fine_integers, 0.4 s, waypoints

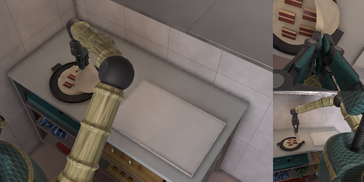R 736 233 190, -1 -1 -100, 2 -100 1, 3. Camera -16 -600 1340, 51 35 -78, 55 -83 -1
73611,23283,18966,31332,278,-160,319

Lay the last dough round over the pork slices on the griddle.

73419,34747,8651,31378,274,-80,620
